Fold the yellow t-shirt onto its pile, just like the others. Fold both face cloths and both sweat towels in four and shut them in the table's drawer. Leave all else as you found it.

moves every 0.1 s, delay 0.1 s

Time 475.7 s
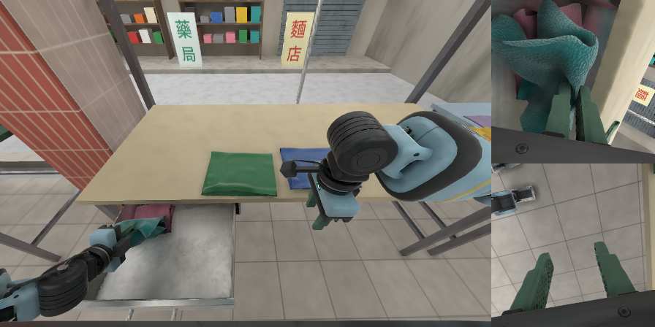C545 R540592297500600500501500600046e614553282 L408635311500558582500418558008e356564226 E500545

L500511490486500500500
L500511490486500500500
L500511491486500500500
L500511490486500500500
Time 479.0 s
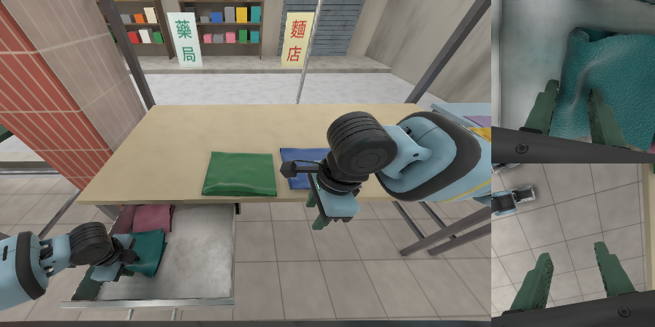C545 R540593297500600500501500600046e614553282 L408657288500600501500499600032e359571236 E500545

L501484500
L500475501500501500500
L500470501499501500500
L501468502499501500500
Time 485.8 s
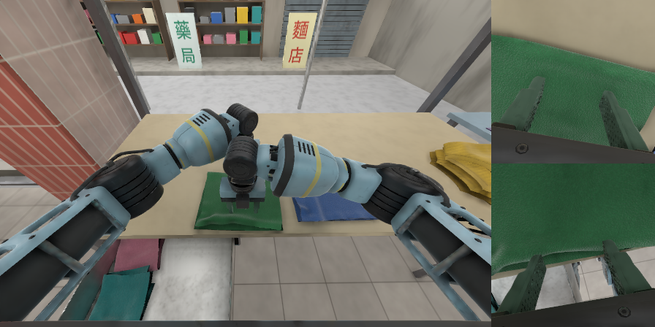C545 R498616313500600500600500500063e573568297 L498616357500600505600500500060e444564299 E500545

R498524499 L499523499
R498517499 L500517499
R499508500 L500508500
R500503500
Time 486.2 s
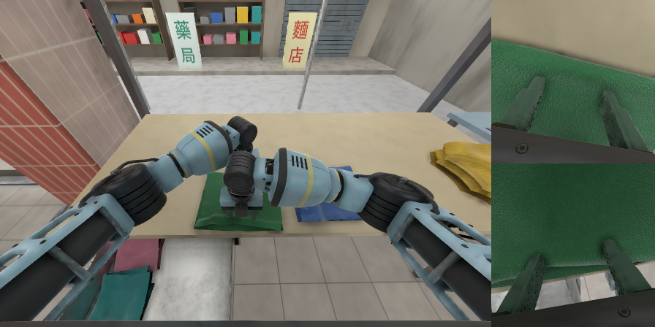C545 R497625313500600500600500500063e572573295 L498625357500600505600500500060e445569297 E500545

hold
R500500500499501500500
hold
R500500500500500500500
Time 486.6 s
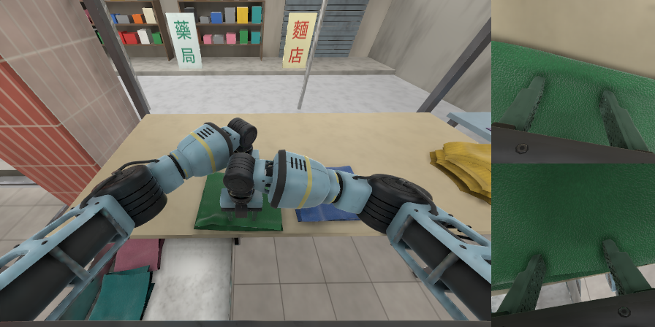C545 R497626313500600500600500499063e572574295 L498626357500600505600500500060e445569297 E500545

hold
R500501500 L500502500
R500503500 L500503500
R500504500 L500503500
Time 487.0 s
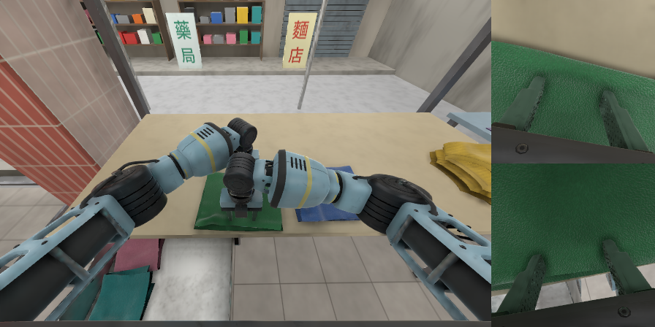C545 R497626313500600500600500499063e572574295 L498626357500600505600500500060e445569297 E500545

R500503500 L500503500
R500503500500500500497 L501503500
R500503500500500500509 L501504500
R500504500
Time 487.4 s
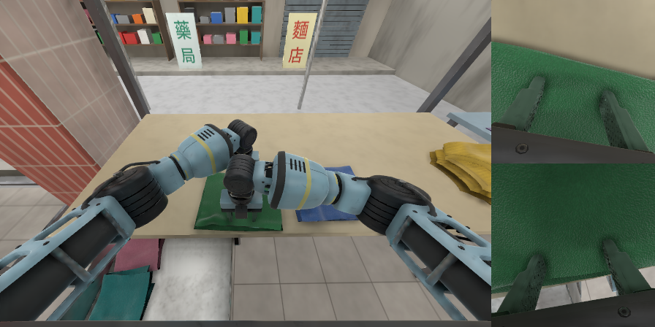C545 R497627313500600500600500499060e572574295 L498627357500600505600500500060e446570297 E500545

L500503500
hold
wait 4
R500503500500500500490 L500502500500500500490
R500503500500500500490 L500503500500500500490
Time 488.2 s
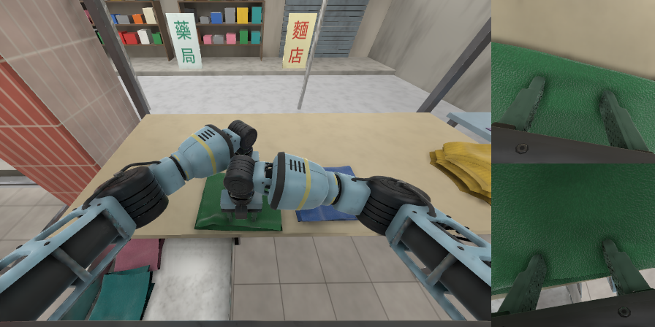C545 R497628313500600500600500499062e572575295 L498627357500600505600500500060e446570297 E500545

R501503500500500500490 L500503500500500500490
R501503500500500500490 L500503500500500500490
R501503500499500500490 L500503500500500500490
R501503500499500500490 L500503500500500500492
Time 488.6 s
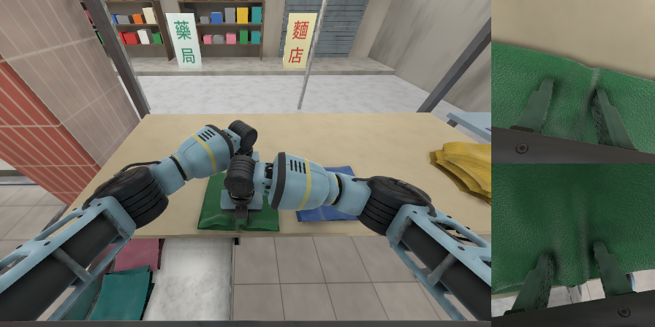C545 R497628313500600501600500499042e572575295 L498627357500600506600500499041e446570297 E500545

hold
R500504500
R500504500500500499500
R501503500
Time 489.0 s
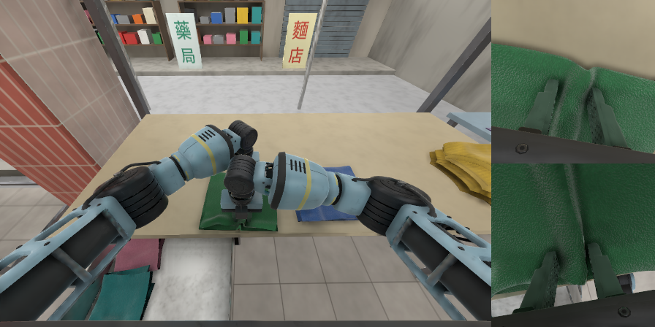C545 R496628313500600500600500499032e572575295 L498627357500600506600500499033e446570297 E500545

hold
hold
R501503500500500500490 L500504500499500500490
R500503500500500500490 L500503500499500500490
R500504500499500500490 L500503500500500500490
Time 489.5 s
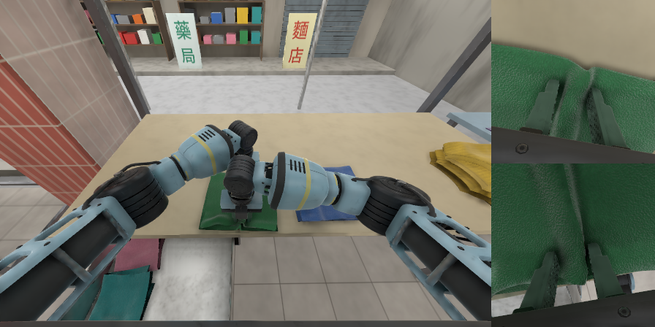C545 R497628313500600500600500499032e572575295 L498628357500600505600500499025e446570297 E500545

L500503501500500500490
R501503500 L499503501500500500492
R501503500500500500490 L499503501500500500492
R501503500500500499490 L499504500500500500494
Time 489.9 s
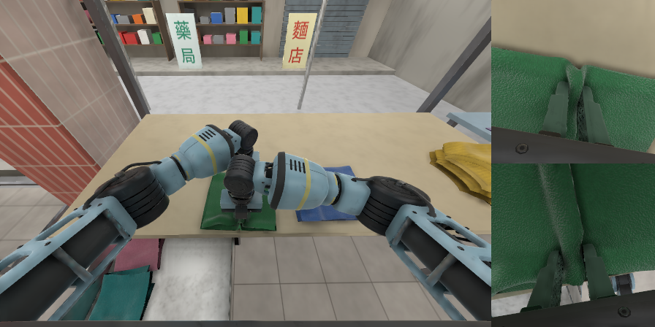C545 R496628313500600500600500499023e572575295 L498628357500600505600500499012e446570297 E500545

R500504499500500499492 L499504500500500500495
R500504499500500500493 L498503500
R500503499499500500495
R500504499499500500495 L499504501
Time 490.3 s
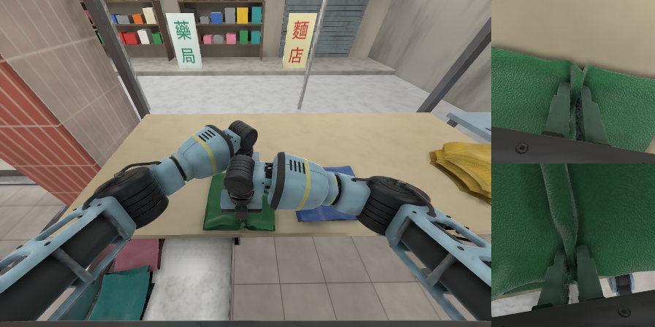C545 R497628313500600501600500499009e572575295 L498628357500600506600500499008e445570297 E500545

hold
R501503499
L499503501
hold
R500504499
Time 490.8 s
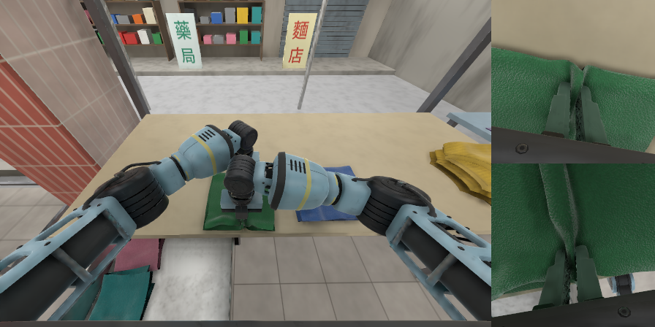C545 R497628313500600500600500499009e572575295 L498628357500600505600500499008e446570297 E500545

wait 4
R501498499 L499498501
R501491499 L498491500499499500500
R500483499 L498482500
R500476499 L499475500
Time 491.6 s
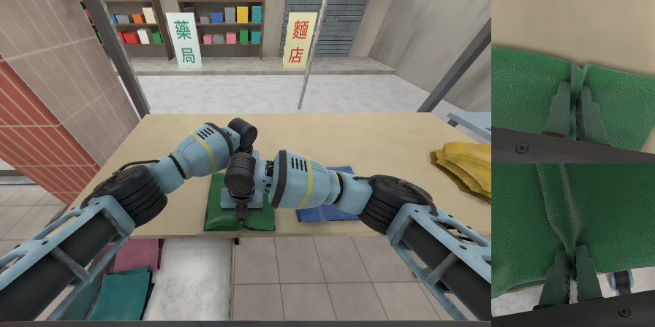C545 R497624313500600500600500500009e572573295 L497624356500600504600500500008e445568297 E500545

R500472499 L500472500499500500500
R500473498 L500472499
R499473499 L500473499
R500473499e499484505 L499473499499499500500
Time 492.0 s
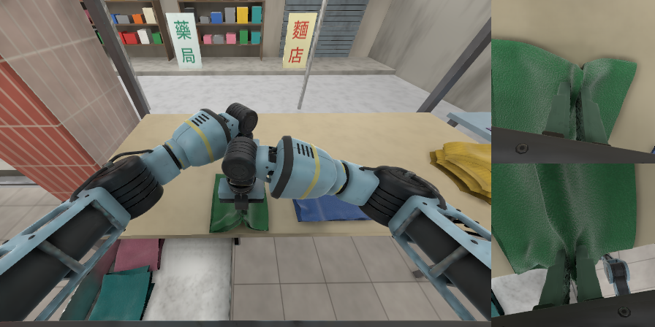C545 R497612312500600500600500499009e572568297 L497611356500600504600500500008e444563299 E500545

R500472499e500477506 L500473499498500500500
R500473498e501473506 L500473499
R499473498e501470505 L500473498498500500500
R500474499499500500500e501471504 L500474499
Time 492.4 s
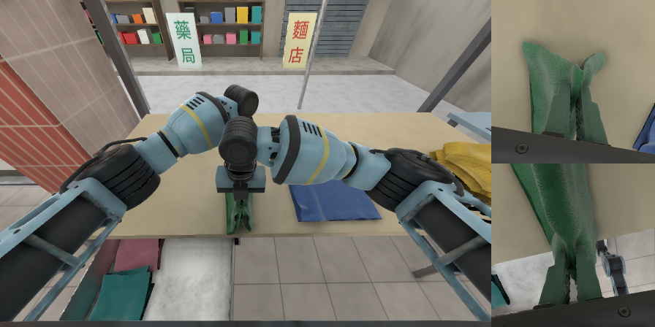C545 R497601312500600500600500500009e572560299 L497601356500600502600500500008e444558300 E500545

R500478499e500478503 L500478499499500500500
R500486499 L500486499
R500492500 L500492500
hold
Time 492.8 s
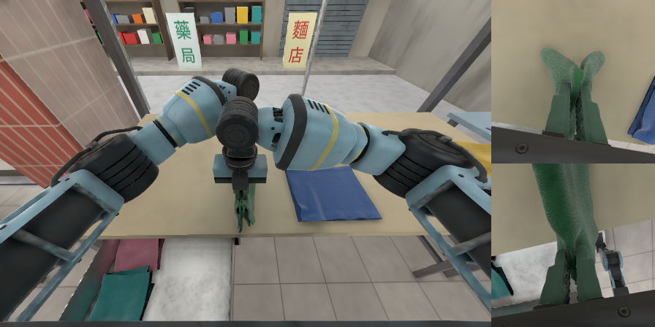C545 R497593311500600499600500500009e572551300 L497592355500600500600500500008e445553300 E500545

hold
hold
hold
hold
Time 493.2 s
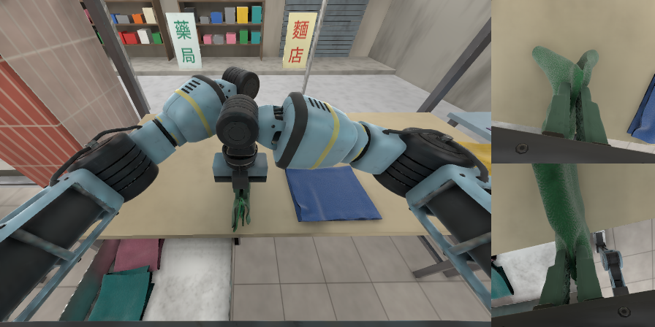C545 R497593312500600499600500500009e572550300 L497592355500600500600500500008e445553300 E500545

hold
hold
hold
hold
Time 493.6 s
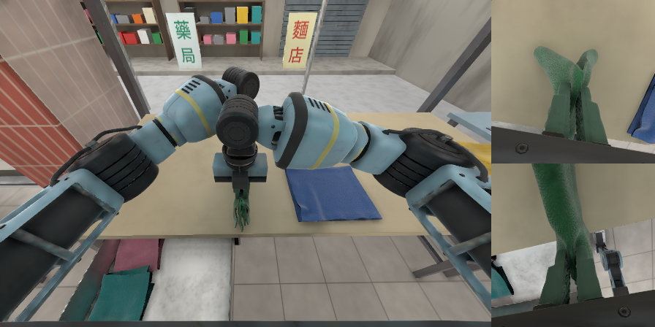C545 R497593312500600499600500500009e572550300 L497592355500600500600500500008e445553300 E500545

R500498500500497500500 L495499500500496500500
R500497500500493500500 L488498499499492500500
R499495500500489501500 L481496499499489500500
R498494501501485501500 L477495498500486500500
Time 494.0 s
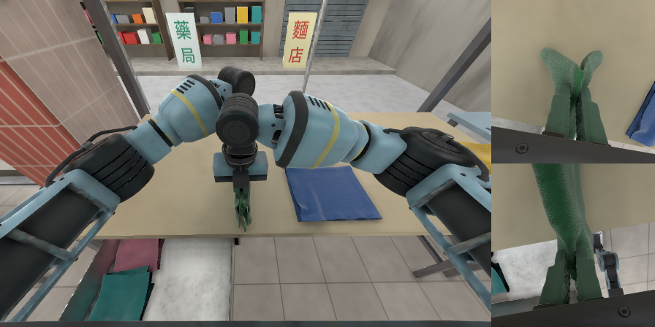C545 R497592312500600499600500509009e572550300 L493591355500600499600500510008e440554301 E500545

R499495502501484500500 L475496497500484501500e473498500
R499497502500484500500 L475497496500484501500e471494499
R498498502500483500500 L475497495500484500500e470494498
R497499502500483500500 L476499494499484500500e472496497
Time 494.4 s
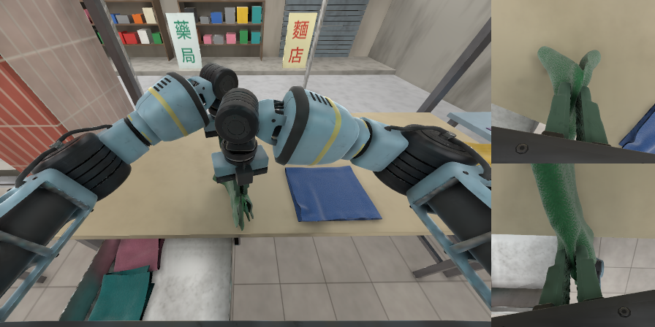C545 R496590313500600500594500533009e572549300 L482590353500600500594500533008e428553300 E500545

R496499503500483500500 L475500494499483500500e473498496
R496499504500483500500 L475499493500483500500e472497495
R496499505500484500500 L476499492500484500500e473495494
R496500505500484500500 L476499492500484500500e474498493
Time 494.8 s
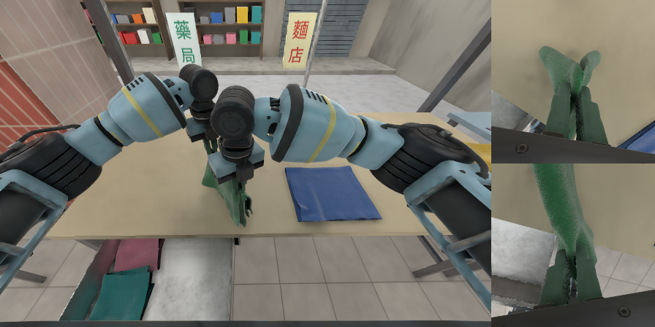C545 R494590314500600500584500555009e570548300 L471590350500600500584500555008e416551298 E500545

R495500505500484500500 L476500491500484501500e476501493
R494500505500483500500 L476501490499484501500e477502492
R492500506501483500500 L476499490499484500500e476498491
R492500507501484500500 L476499489500484500500e474494489
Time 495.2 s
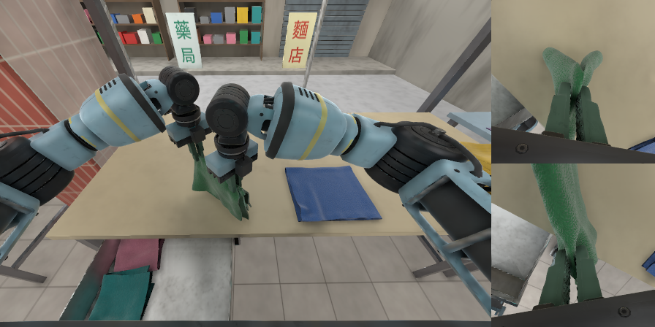C545 R492590316500600500570500571009e568548300 L462590346500600500570500571008e408552296 E500545

R492500507500484500500 L477500489500484500500e476495489
R491499508500483500500 L478500489500484500500
R490501508501483500500 L478501488500483500500
R489500508502484500500 L479500488501483500500
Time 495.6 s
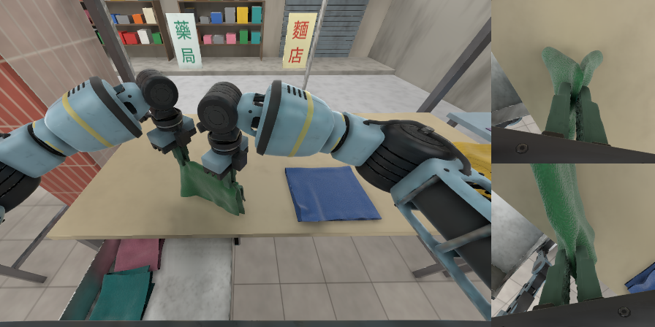C545 R488590320500600501548500588009e562547301 L451590341501600501548499588008e394551290 E500545

R489500509502484500500 L479499488501484500500
R489500509502484500500 L480499488501484500500
R489500510502484499500 L480500488501484500500
R488500510502483499500 L480501488502484500500
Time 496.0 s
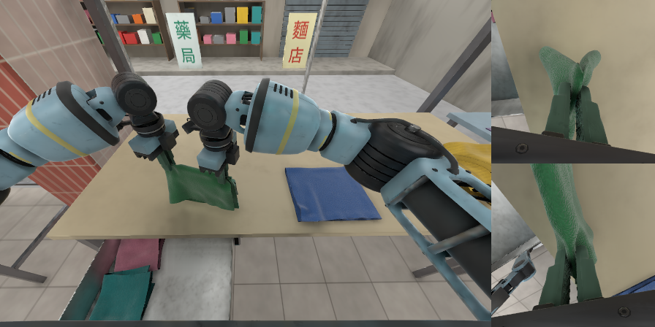C545 R483590324500600503527497596009e556546300 L442590336501600503526497597008e385552283 E500545

R486500510503484499500 L481501487503484500500
R486500509504485499500 L483500488503485500500
R489501508504487499500 L486500490503488499500
R492501506503491500500 L490501493502491499500
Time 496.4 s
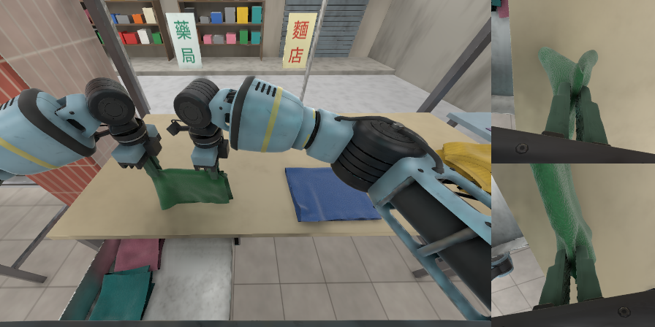C545 R477590328500600507507493600009e551545300 L435590331501600507507493600008e379552278 E500545

R496500503501495500500 L495501496501495500500
hold
hold
hold
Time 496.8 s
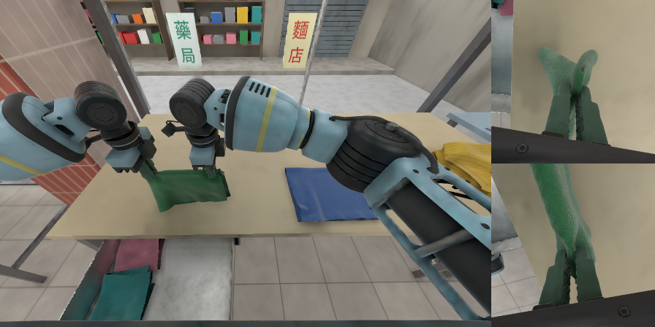C545 R476590329500600508501492600009e549545300 L434591329501600509501491600008e376553275 E500545

hold
B499500500
B491500500
B478500500
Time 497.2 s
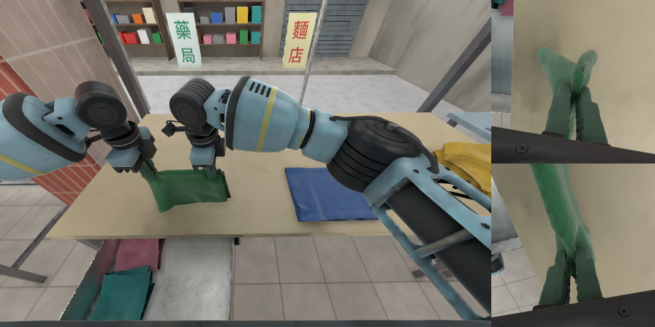C545 R476591329500600508501492600009e549545299 L434591329501600508501492600008e376553274 E500545

B463500500
B452500500
B445500500
L499499499500499500500 B443500500
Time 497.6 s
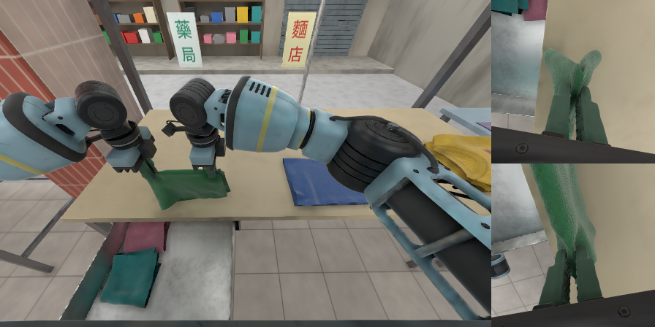C545 R476590329500600508501492600009e549545300 L434591330501600509501491600008e376553275 E500545

B447500500
B455500500
L500501502 B468500500
B483500500
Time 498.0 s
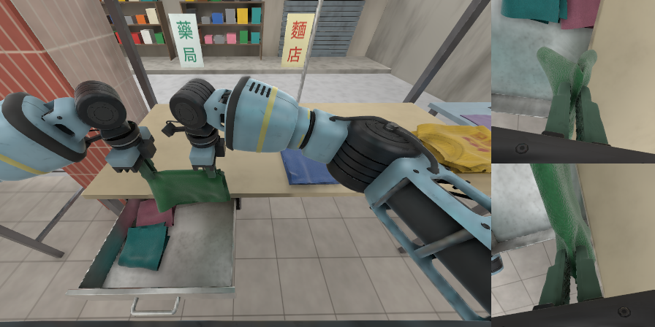C545 R476590329500600509501491600009e549545303 L434590330501600509501491600008e376553278 E500545

hold
hold
hold
hold
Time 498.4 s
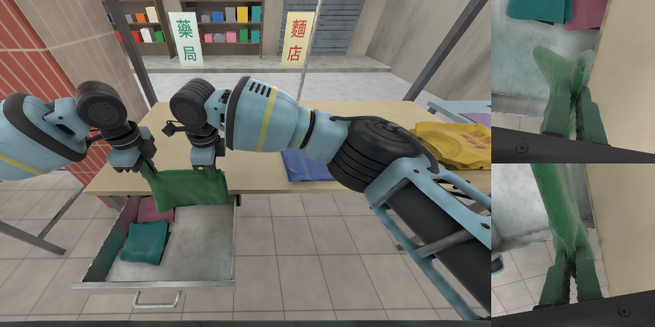C545 R476591329500600508501492600009e549545299 L434591329501600508501492600008e376553274 E500545

hold
R500500500
hold
hold
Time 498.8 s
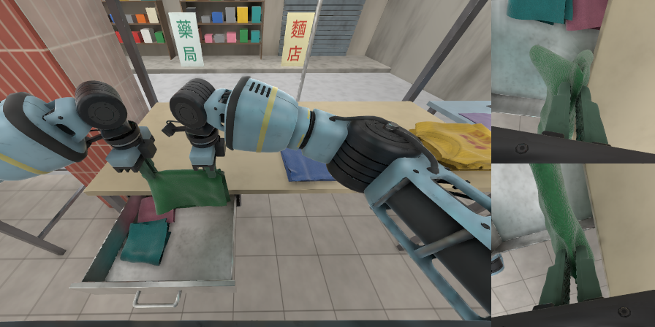C545 R476591329500600508501492600009e549545300 L434591330501600509501491600008e376553275 E500545

hold
L500500500500500500500
L500500500
hold
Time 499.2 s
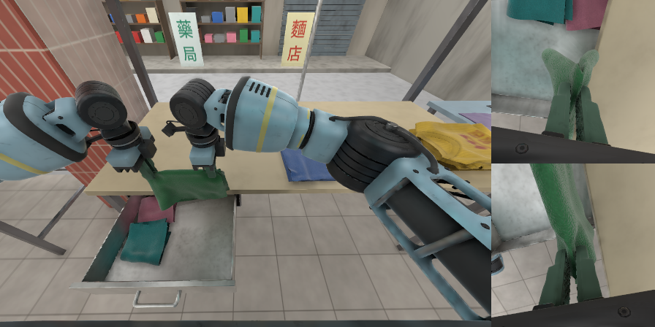C545 R476591329500600508501492600009e549545300 L434591330501600508501492600008e376553275 E500545

hold
hold
hold
hold
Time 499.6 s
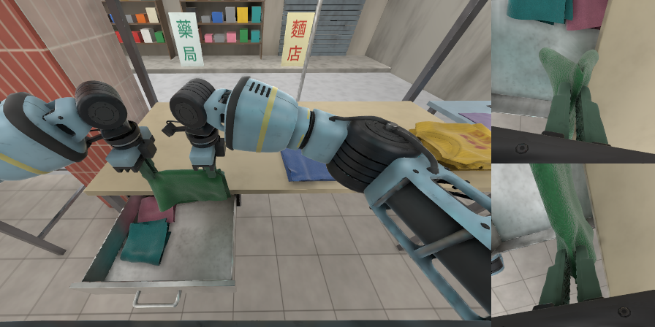C545 R476591329500600508501492600009e549545300 L434591330501600508501492600008e376553275 E500545

hold
hold
hold
hold
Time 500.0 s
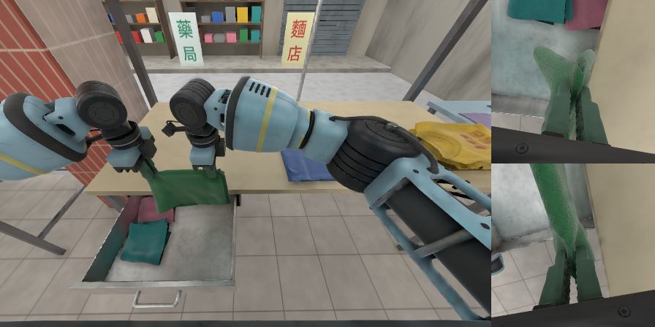C545 R476591329500600508501492600009e549545300 L434591330501600508501492600008e376553275 E500545

hold
hold
hold
hold
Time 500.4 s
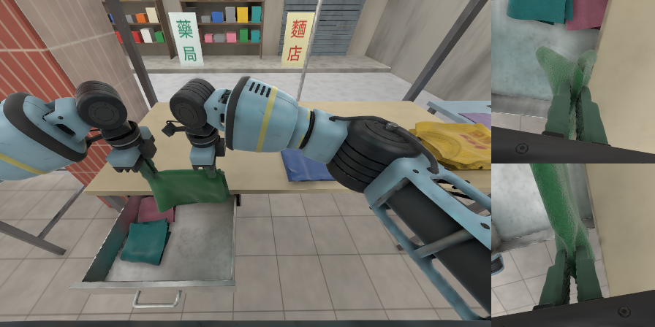C545 R476591329500600508501492600009e549545300 L434591330501600508501492600008e376553275 E500545

hold
R500500500
hold
hold
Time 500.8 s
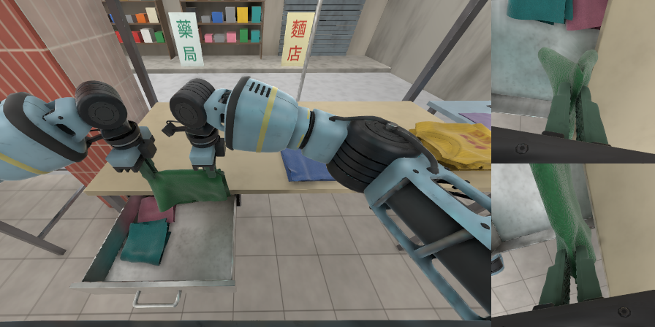C545 R476591329500600508501492600009e549545300 L434591330501600508501492600008e376553275 E500545

hold
hold
hold
hold
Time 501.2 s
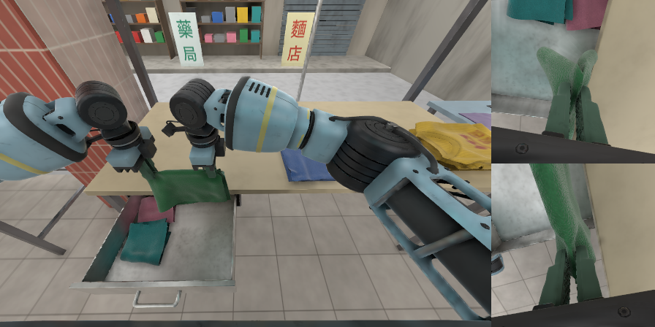C545 R476591329500600508501492600009e549545300 L434591330501600508501492600008e376553275 E500545

hold
hold
hold
hold
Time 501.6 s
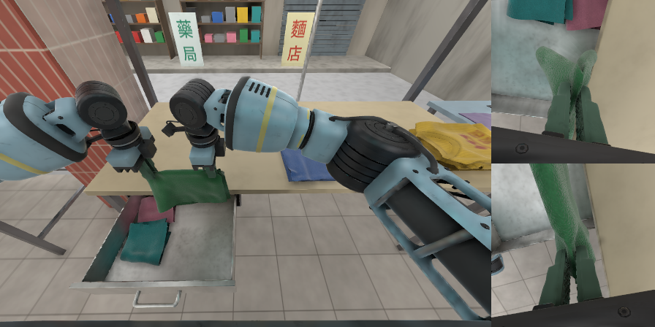C545 R476591329500600508501492600009e549545300 L434591330501600508501492600008e376553275 E500545

hold
hold
hold
hold
